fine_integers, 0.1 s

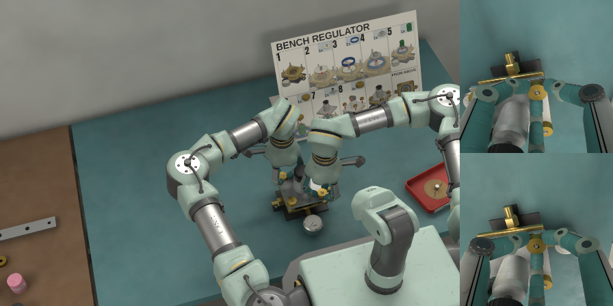R 440 -42 83, 0 0 -100, -77 64 0, 19, tips 0 -18 145, 16 7 145, -15 9 145. L 521 40 84, 0 0 -100, 94 35 0, 18, tips 0 18 145, 14 -9 145, -15 -9 145. Base. Camera -473 340 1523, 61 -10 -79, -26 -96 -7
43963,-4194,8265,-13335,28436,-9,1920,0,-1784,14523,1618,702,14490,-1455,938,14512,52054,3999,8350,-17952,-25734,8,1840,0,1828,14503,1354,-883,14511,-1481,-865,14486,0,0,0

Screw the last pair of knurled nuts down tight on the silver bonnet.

43958,-4206,8361,-17623,26004,5,2043,0,-1884,14523,1719,802,14490,-1555,1038,14512,52174,3962,8393,-13739,-28293,56,1998,0,2028,14503,1454,-983,14511,-1581,-965,14486,-6,3,0
